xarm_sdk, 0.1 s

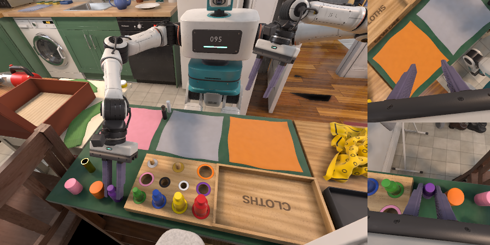R 752 -236 42, 57 1 -82, 1 -100 0, 28. L 332 181 178, 28 -19 -94, -56 -83 0, 62. Base. Camera 913 46 553, -69 -19 -70, -22 97 -5
right.set_servo_cartesian([752.0, -235.8, 42.0, -179.8, -34.6, 0.2])
right.set_gripper_position(189)
left.set_servo_cartesian([331.7, 180.6, 178.3, -179.8, -20.0, -34.5])
left.set_gripper_position(412)
base.move(0.0, 0.0, 0.0)

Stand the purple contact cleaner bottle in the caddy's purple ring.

right.set_servo_cartesian([752.2, -235.7, 58.9, -179.8, -34.7, 0.1])
right.set_gripper_position(132)
base.move(0.0, -0.1, 0.0)
